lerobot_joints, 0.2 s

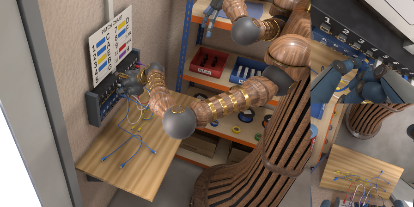R joints -72 103 57 136 -132 -113 -139, 356 -165 592, -19 14 -97, 43 90 5, 195, tips 0 -118 175, 118 0 175, 0 125 171, -125 0 171. L joints 54 88 -104 119 41 -55 -115, 774 186 322, 67 -18 -72, 69 -22 69, 0, tips 0 -21 147, 14 0 182, 0 25 104, -14 0 182. Torso joints 479. Base. Camera 266 1226 1254, 22 -72 -66, -94 -34 5
{"right_j1.pos": -72.0, "right_j2.pos": 103.0, "right_j3.pos": 56.9, "right_j4.pos": 136.1, "right_j5.pos": -132.0, "right_j6.pos": -113.4, "right_j7.pos": -138.7, "right_grip.pos": 100, "right_thumb_x.pos": 0.0, "right_thumb_y.pos": -117.7, "right_thumb_z.pos": 174.7, "right_index_x.pos": 117.6, "right_index_y.pos": 0.3, "right_index_z.pos": 174.9, "right_middle_x.pos": 0.0, "right_middle_y.pos": 124.9, "right_middle_z.pos": 170.8, "right_ring_x.pos": -124.9, "right_ring_y.pos": -0.1, "right_ring_z.pos": 171.1, "left_j1.pos": 54.5, "left_j2.pos": 88.4, "left_j3.pos": -103.8, "left_j4.pos": 118.6, "left_j5.pos": 40.8, "left_j6.pos": -55.0, "left_j7.pos": -114.7, "left_grip.pos": 0, "left_thumb_x.pos": 0.0, "left_thumb_y.pos": -20.9, "left_thumb_z.pos": 146.7, "left_index_x.pos": 14.0, "left_index_y.pos": 0.0, "left_index_z.pos": 181.9, "left_middle_x.pos": 0.0, "left_middle_y.pos": 24.6, "left_middle_z.pos": 104.4, "left_ring_x.pos": -13.9, "left_ring_y.pos": 0.5, "left_ring_z.pos": 182.0, "t1.pos": 479.1, "forward.pos": 0.0, "left.pos": 0.0, "turn_left.pos": 0.0}

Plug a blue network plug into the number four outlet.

{"right_j1.pos": -72.0, "right_j2.pos": 103.0, "right_j3.pos": 56.9, "right_j4.pos": 136.0, "right_j5.pos": -131.9, "right_j6.pos": -113.4, "right_j7.pos": -138.7, "right_grip.pos": 100, "right_thumb_x.pos": 0.0, "right_thumb_y.pos": -118.5, "right_thumb_z.pos": 174.6, "right_index_x.pos": 117.7, "right_index_y.pos": 0.3, "right_index_z.pos": 174.8, "right_middle_x.pos": 0.0, "right_middle_y.pos": 124.4, "right_middle_z.pos": 171.2, "right_ring_x.pos": -124.9, "right_ring_y.pos": -0.1, "right_ring_z.pos": 171.0, "left_j1.pos": 54.3, "left_j2.pos": 88.5, "left_j3.pos": -103.8, "left_j4.pos": 118.2, "left_j5.pos": 41.0, "left_j6.pos": -54.7, "left_j7.pos": -114.9, "left_grip.pos": 0, "left_thumb_x.pos": 0.0, "left_thumb_y.pos": -25.9, "left_thumb_z.pos": 139.7, "left_index_x.pos": -0.5, "left_index_y.pos": 0.1, "left_index_z.pos": 174.1, "left_middle_x.pos": 0.0, "left_middle_y.pos": 25.4, "left_middle_z.pos": 111.3, "left_ring_x.pos": 0.5, "left_ring_y.pos": 0.4, "left_ring_z.pos": 174.2, "t1.pos": 479.1, "forward.pos": 0.0, "left.pos": 0.0, "turn_left.pos": 0.0}
